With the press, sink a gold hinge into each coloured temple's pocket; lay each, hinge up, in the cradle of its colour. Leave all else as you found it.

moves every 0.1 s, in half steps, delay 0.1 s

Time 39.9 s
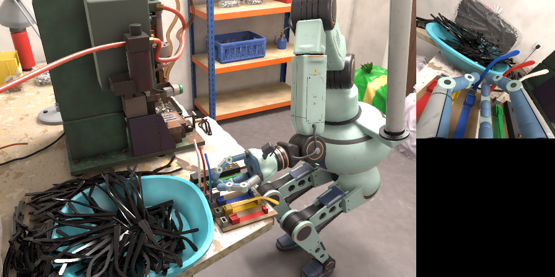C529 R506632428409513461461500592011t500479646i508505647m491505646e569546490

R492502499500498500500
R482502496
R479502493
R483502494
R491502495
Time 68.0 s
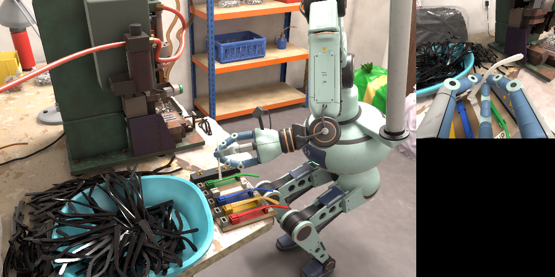C529 R509623444405529513528557577008t500484648i509505647m491505647e575539494

R522498499448556478500
R520500498450556478500
R515504496449556476500
R511508495449556476500
R507512495448556478500
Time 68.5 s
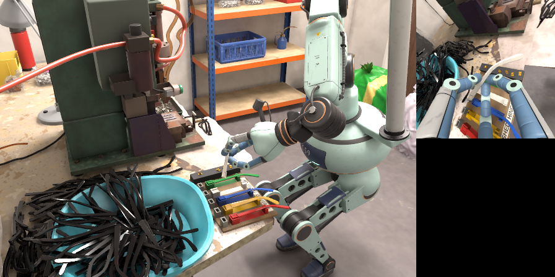C529 R515624444429560536569571518008t500484648i509505647m491505647e576539493

R505516495448556478500
R505516495448554478500
R503516494448554478500
R503516494448554478500
R503520494449556476500
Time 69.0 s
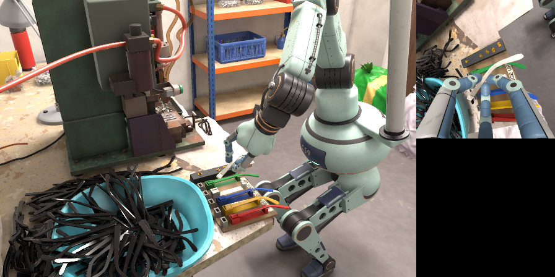C529 R518629442462588528572547450008t500484648i509505647m491505647e571538497

R500522496449556476500
R497526494452552478500
R495528493460542483500
R497530496471528488500
R498524500485516492500
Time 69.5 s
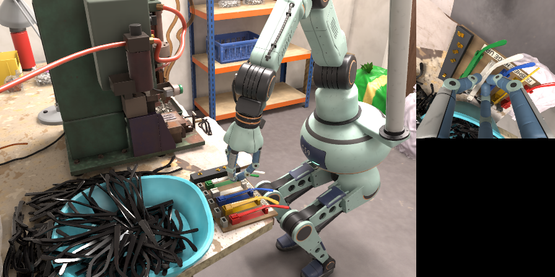C529 R518636440486599500544506410008t500484648i509505647m491505647e567535506

R500516500494506497500
R500508500498500500500
R502502500
hold
hold
R502506498499500496500
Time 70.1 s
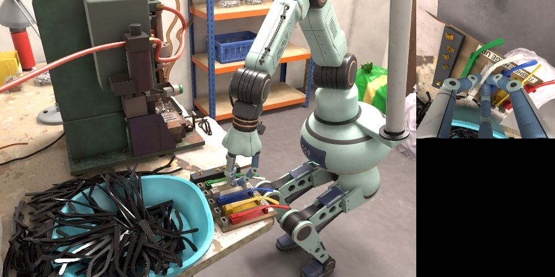C529 R518639439488599495540500408008t500484648i509505647m491505647e566535507

R502512498497500494500
R500514498497500492500
R500512500499500490500
R500512500503500490500
R500510500503500492500
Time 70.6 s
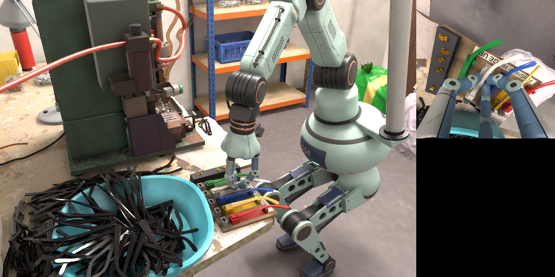C529 R519642439495600494540496408008t500484648i509505647m491505647e564537506

hold
R500502500500500498500
hold
hold
Rt500498500i500500499m500500501
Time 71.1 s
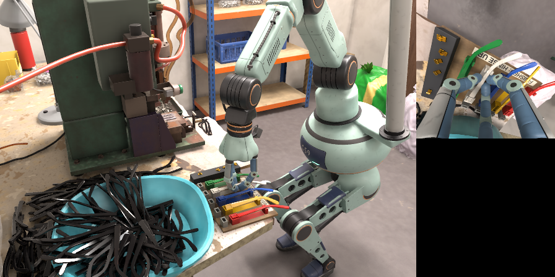C529 R519643439498600495540496408008t500483648i509505647m492505646e563538505

hold
Rt500498500i500501500
Rt500498500
Rm500500499
Rt500498499
Rt500498500i500499500
Rt500498499
Rt500500499
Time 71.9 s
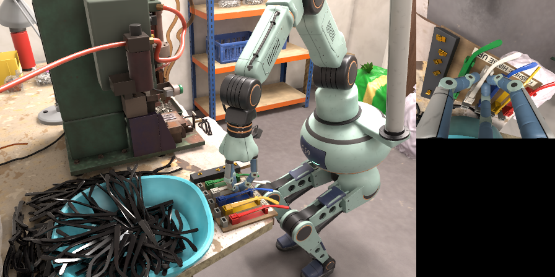C529 R519643439498600495540496408011t500478647i509505647m492505646e563538505

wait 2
R498498498
hold
R498492498
R500482498
R500474498
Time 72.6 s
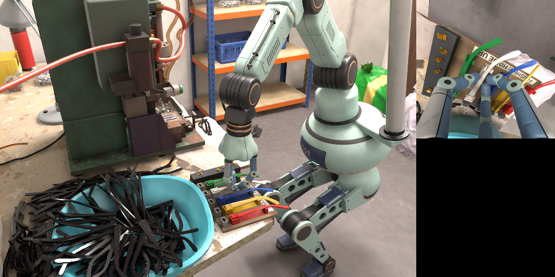C529 R519642438498600495540496408011t500479646i509505647m491505646e563538505

R500472498
R500476500
R500482500
R500490500
hold
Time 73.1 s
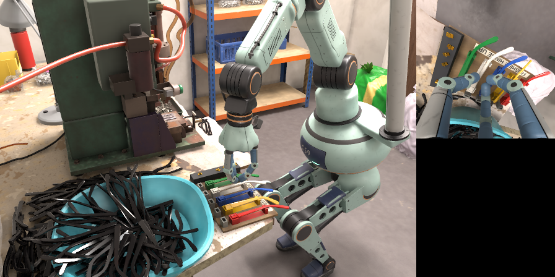C529 R519636438498600495540496408011t500479646i509505647m491505646e564536506

hold
R494500503502512500500t500490498i502502493m497501493
R485502506502526500500t500490493i505503486m495503486
R476504511500546498500t500491487
R470506516500562498500
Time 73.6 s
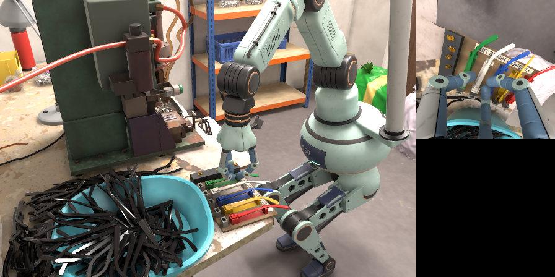C529 R517636439498600496527497404019t500471642i510506636m490506636e564537506

R466506518500568498500t500503493
R465506520500570498500
R465504520500570498500t500504499
R466504518500572498500t500505500
R466506518502572498500t500506500
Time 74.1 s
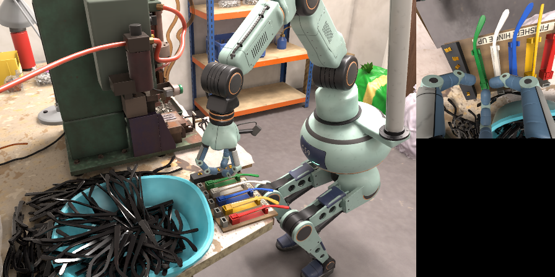C529 R507637444498600498463497407022t500473633i514508633m487508632e560539506

R464506518502570498500t500508500
R465506520500570498500t500507500
R466506518500568500500t500501500
R468506516502566500500t500502498i496498497m504497497
R472508515502558498500t500502500i501500500m499500500
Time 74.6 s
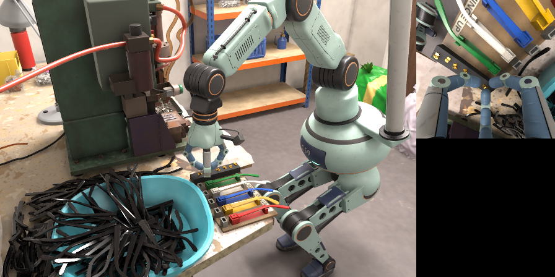C529 R498639449499600500414499450017t500481633i514508633m487508632e555543506

R483510510500536498500i501500500
R491508505500518500500m498501502
hold
hold
hold
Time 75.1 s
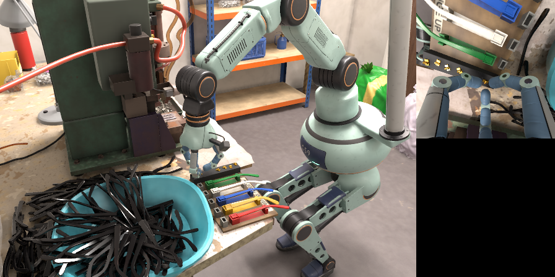C529 R495640451500600501404500472016t500484633i514507632m486508633e552545506

R500506500
R500510500498500500500
R500512500
R500512500
R500510500
R500508500
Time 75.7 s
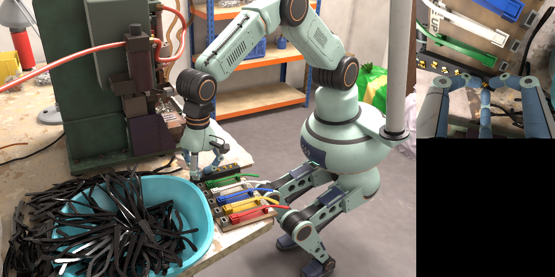C529 R495643451500600500404500472016t500484633i514507632m486508633e552546506

hold
hold
hold
R500500500
hold
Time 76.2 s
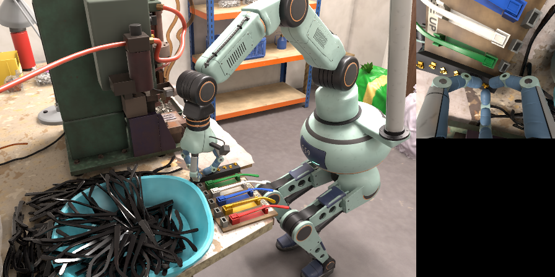C529 R495644451500600500404500472015t500484632i514507632m486508633e552546506

R500498500
hold
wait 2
Rt500505500i496498501m505497500
hold
Rt500505499i496498500
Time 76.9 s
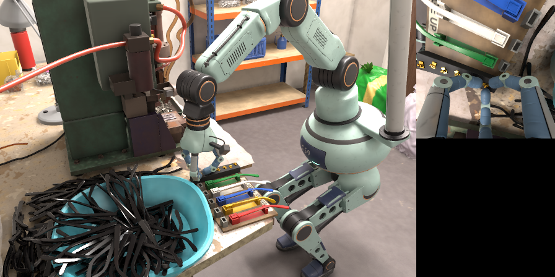C529 R495643451500600500404500472011t500487633i512507633m488507633e552546506

Rt500501499i498499498m502499498
Rt500503498i495498497m505497497
Rt500501500i498499499m502499499
Rt500503499i496498498m505498498
Rt500505497i493496495m507496495
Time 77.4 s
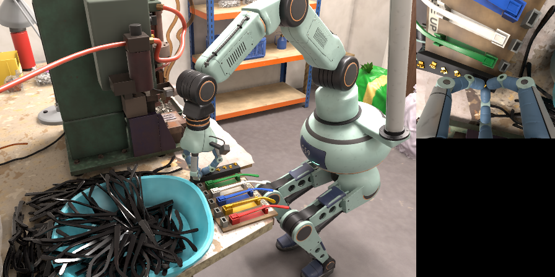C529 R495643451500600500404500472005t500489632i510505632m491505633e552546506

Rm508496494
hold
hold
R500496500
R500492498
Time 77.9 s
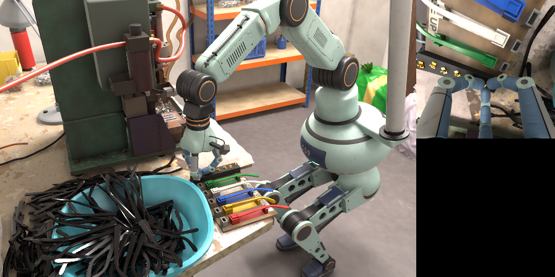C529 R495643451500600500404500472005t500489632i510505632m491505633e552546506

R506486487500498502500
R514486471
R526490449500496500500
R537496428500492500500
R543496417500490500500
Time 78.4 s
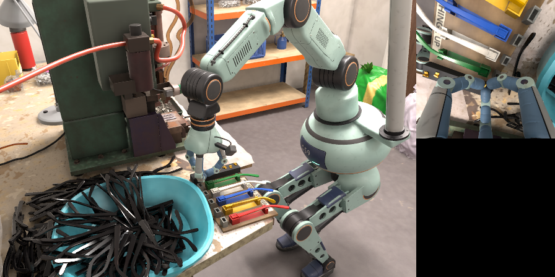C529 R499640443500600500405500469005t500489632i510505632m491505633e554546504

R545498415500490500500
R545498415500492500500
R543500417500492500500
R540500418500492500500
R537502426500492500500
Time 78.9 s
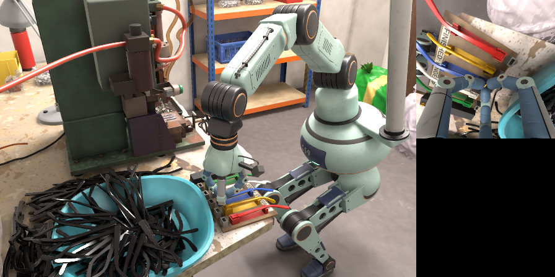C529 R511640420499600501408500461005t500489632i510505632m491505633e557555491

R527504447
R513504473498498500500
R507502489
hold
hold
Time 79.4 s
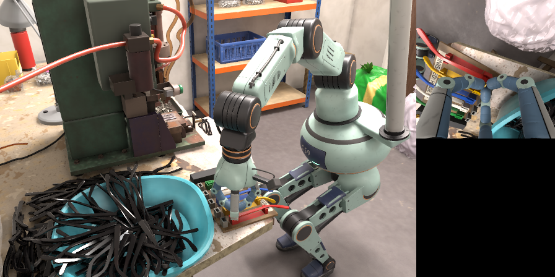C529 R516640410499600500409500458005t500489632i510505632m491505633e559562483

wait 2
R500506500
R500512500
R500514500
R500512500
R500508500
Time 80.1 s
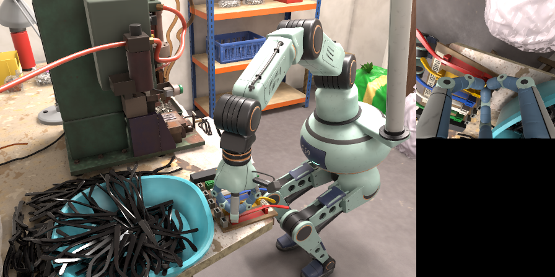C529 R516642410500600500409500458005t500489632i510505632m491505633e559562483

R500506502
hold
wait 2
Rt500503498i496498497m504498497
Rt500501500i499500500m501500500
Rt500498500i502501500m498501500
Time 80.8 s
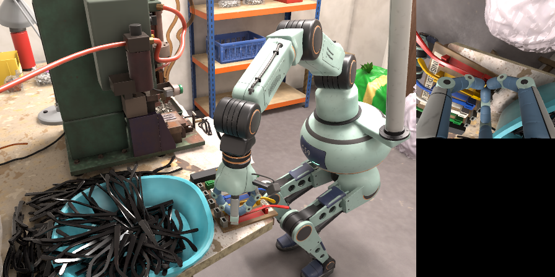C529 R516644410500600500409500458005t500489633i510505632m491505633e559562483

Rt500495500i504502500m496502500
hold
Rm496502500
Ri501501500
hold
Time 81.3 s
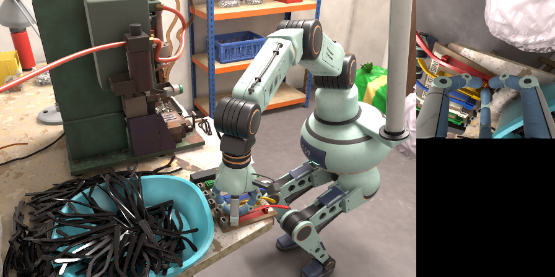C529 R516643410499600500409500458014t500485633i513507632m487507633e559562483

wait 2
R500494500
R500488502
R498484518500510498500
R493484539500520498500
R486488567500532500500
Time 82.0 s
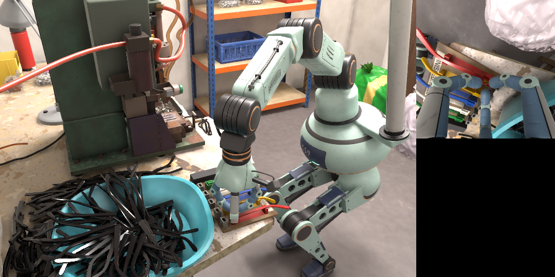C529 R516642411500600500408500461015t500485633i514508632m486508633e559561484

R482494584500542500500
R481496592500546500500
R481498592500548500500
R483498593500548500500
R483498593502546500500
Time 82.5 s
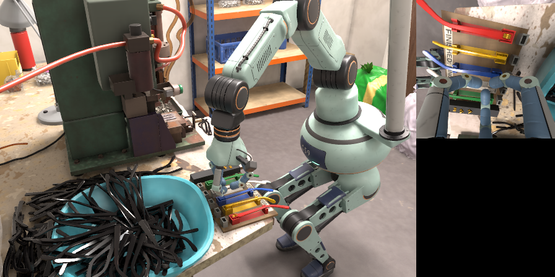C529 R511640433500600500400500498015t500485633i514508632m486508633e559546499

R483498589502544500500
R485502577500540500500
R490504551500526500500
R495506526502512500500
R499504510
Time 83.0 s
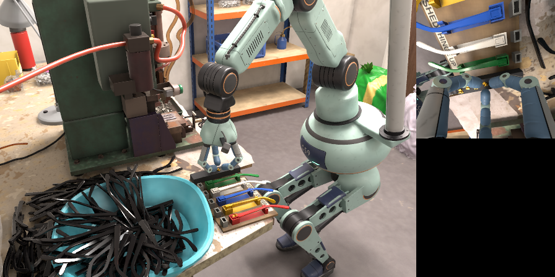C529 R507640454500600499406500535015t500485633i514508632m486508633e560537511

hold
R500500500500500500500
hold
hold
R498504500500502498500
R498510500
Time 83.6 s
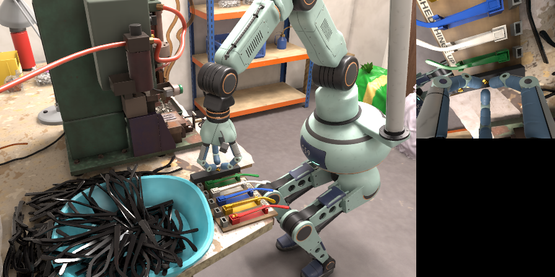C529 R507641456500600500407500536015t500485633i514508632m486508633e559537511

R498512498500502500500
R500510498500502500500
R500508500
R500508500
hold
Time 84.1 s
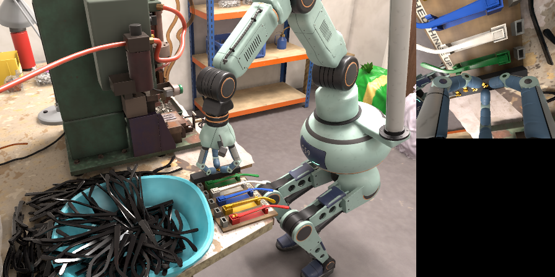C529 R506643455501600500407500538015t500485633i514508632m486508633e558538510

hold
R500500500
R500498500
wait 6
Rt500505500i496498500m504498500
hold
Rt500505500i496498500m505498500
Rt500501499i499499499m502499499
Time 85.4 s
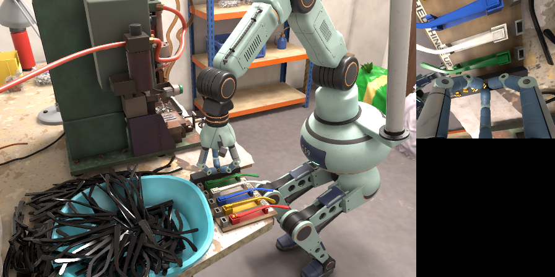C529 R507643455501600500407500538009t500488633i511507632m489506633e558538510

Rt500503498i496497497m504497497
Rt500501499i499499499m501499499
Rt500503499i496498498m504498498
Rt500505497i494497496m507496496
Ri493496496m507496495
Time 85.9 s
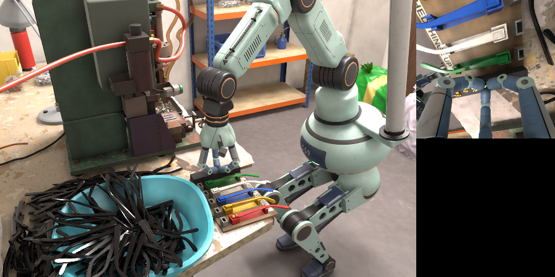C529 R507643455501600500407500538005t500490632i510505632m491505632e558538510

hold
Ri493496495
hold
hold
R500494500
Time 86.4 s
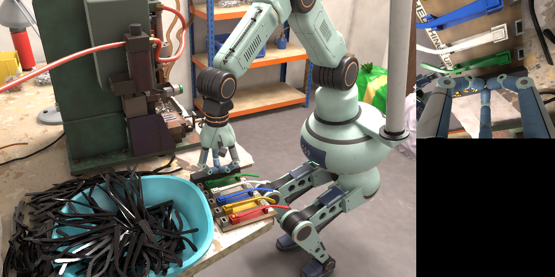C529 R507643455501600500407500538005t500490632i509505632m491505633e558538510

R500488498500498500500
R502486482500488500500
R507486463500476500500
R510492437500462500500
R512496415500448500500
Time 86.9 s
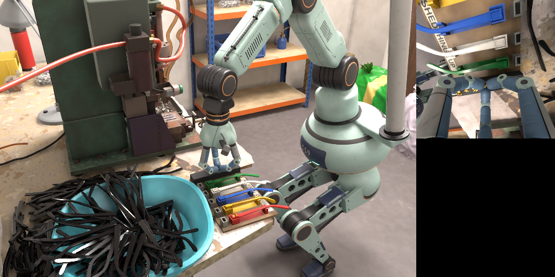C529 R507640451500600500404500529005t500490632i509505632m491505632e559538509

R513498407498442500500
R514498405498440500500
R513498407498442500500
R512502415498448500500
R509504443498464500500
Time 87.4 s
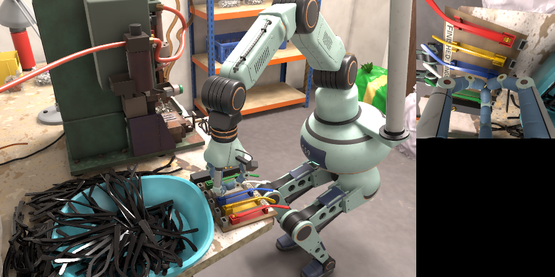C529 R511639427501600500403501477005t500490632i509505632m491505632e558550495

R506504466500478500500
R502502486
R500502496498498500500
hold
hold
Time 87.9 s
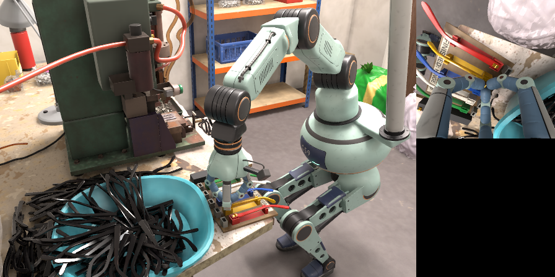C529 R512640418501600500409501459005t500490632i509505632m491505632e557556489

R500506500502500502500
R500512500
R500514500
R500512500
R500510500502498500500
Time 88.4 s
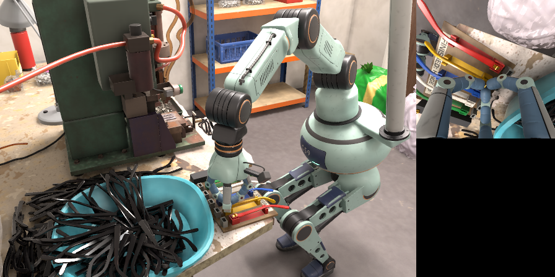C529 R512642418500600500409500459005t500490632i509505632m491505633e558557488

R500510500
R500510500500500500500
hold
hold
Rt500501500i497498498m504499498
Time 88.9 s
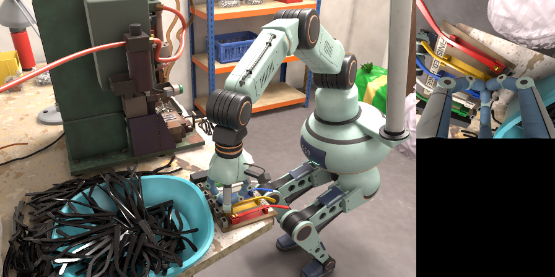C529 R512643418500600500409500458003t500491631i509505631m491504631e557557488

R500500500
hold
hold
Ri495498498m505499498
Rt500502499i494498497m506499497
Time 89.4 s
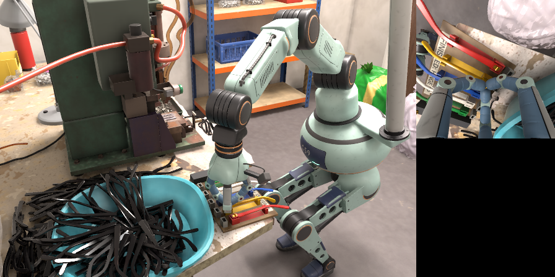C529 R512642418500600500409500458003t500491631i509504631m491504631e557557488

Rt500501500i497499499m503499499
Rt500499500i500500499m500500499
Rt500498500i502501500m498501500
Rt500495500i504502500m496502500
Rt500496500
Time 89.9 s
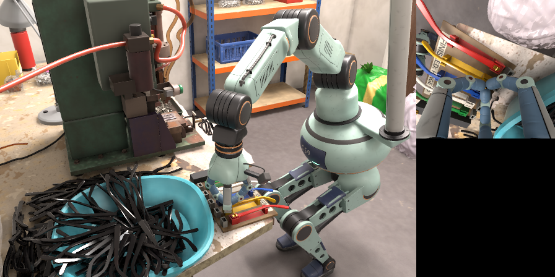C529 R512643418500600500409500458004t500491631i510505631m490505631e557557488

hold
Ri502501500
Ri500501500
hold
Rt500499501i499500500
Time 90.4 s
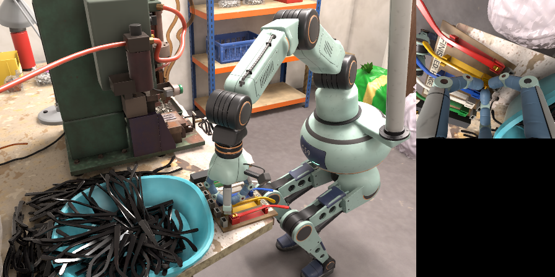C529 R512643418500600500409500458012t500487631i513507631m487506632e557557488

hold
hold
R500498500
R501494506500504500500
R499488526500518500500
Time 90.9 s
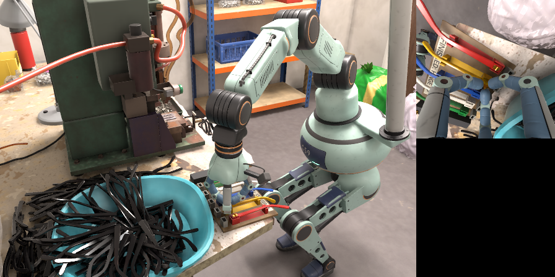C529 R512642418500600500409500458012t500487631i512507631m487506632e557557488

R498486550500534500500t500499501i501501501m500501501
R497490576500552500500t500498501
R499494593500564500500m499501501
R498496600500570500500
R498496600500572500500
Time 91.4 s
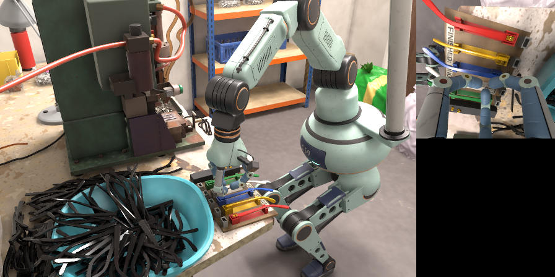C529 R512640433500600500400500494014t500485632i513507632m487507633e559545499

R496498596500568500500
R497500586502562500500
R499504558502542500500
R500506530500522500500
hold
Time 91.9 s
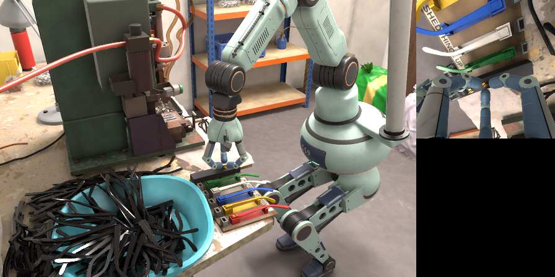C529 R511640457499600500413499549014t500484632i513507632m486508633e562534513

R500502502
hold
hold
R500506500502502498500
R500512500
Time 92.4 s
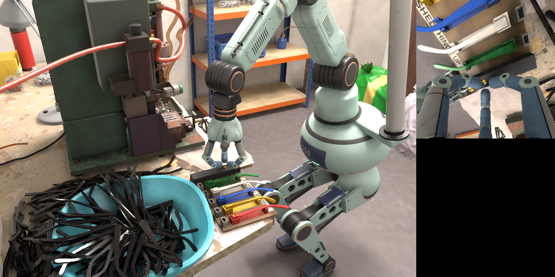C529 R511641458500600500415500552014t500484632i513507632m486508633e562534513

R498512500
R500510502
hold
R500502500
hold
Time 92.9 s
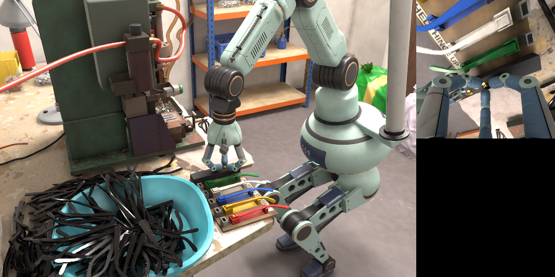C529 R511643459500600501415500553014t500484632i513507632m486508633e561535512

hold
Rt500505501i496498501m505498500
hold
Rt500505500i496498500m505498500
Rt500502498i497498498m503498498
Rt500501499i499499499m501499499
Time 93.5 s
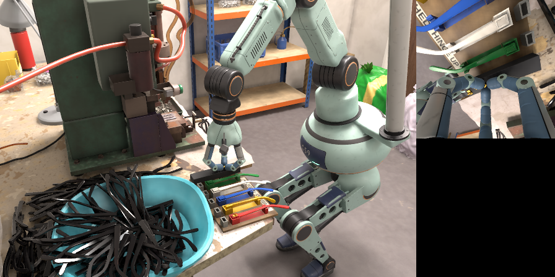C529 R511643458500600501415500553005t500489633i509506633m491506633e561535512

Rt500502498i496498497m503498497
Rt500505497i494497496m506497496
Rt500506497i493496495m507496495
hold
hold
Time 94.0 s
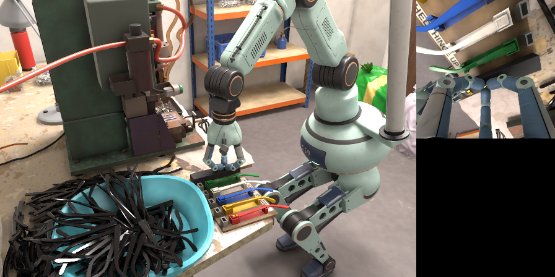C529 R511643458500600501415500553005t500490633i509505632m491505632e561535512

R500496500
R500492498
R499486488500490500500
R497484473500476500500
R496490449500454500500t500505496i494496496m506496496
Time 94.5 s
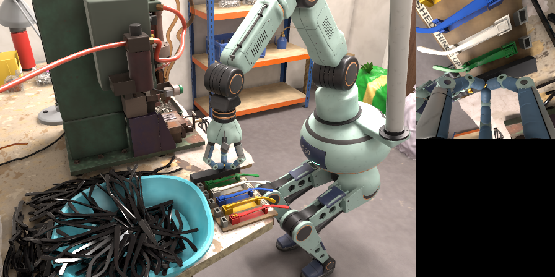C529 R511641457500600501413500549005t500490633i509505632m491505632e561535512

R495496429500436498500
R494498419500426498500m506497496
R494498415500424500500
R496498419500428500500
R495500425500434500500t500504497
